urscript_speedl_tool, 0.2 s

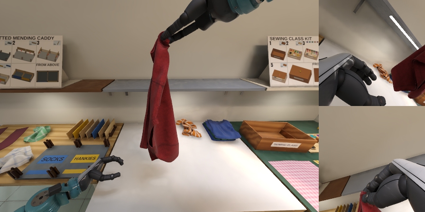R 20 -32 310, -86 46 23, 26 0 97, 0, tips 16 38 125, 21 50 126, 5 46 125. L -170 434 273, 99 13 9, 9 0 -100, 38, tips 15 -20 125, 21 -73 125, 4 -73 125. Base. Head 0 28. Camera 1368, 0 46 89, 100 0 0

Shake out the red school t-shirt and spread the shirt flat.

speedl(in_tool([-0.001, 0.010, -0.006, -0.43, -0.01, 0.23]), a=5) # right
rq_move(253) # right
set_thumb([0.000, 0.000, 0.000]) # right
set_index([0.000, 0.000, 0.000]) # right
set_middle([0.000, 0.000, 0.000]) # right
speedl(in_tool([0.010, 0.003, 0.038, 0.22, 0.01, -0.03]), a=5) # left
rq_move(156) # left
set_thumb([0.000, 0.000, 0.000]) # left
set_index([0.000, 0.000, 0.000]) # left
set_middle([0.000, 0.000, 0.000]) # left
set_base([0.000, 0.000, 0.00])
set_head([0.00, 0.00])
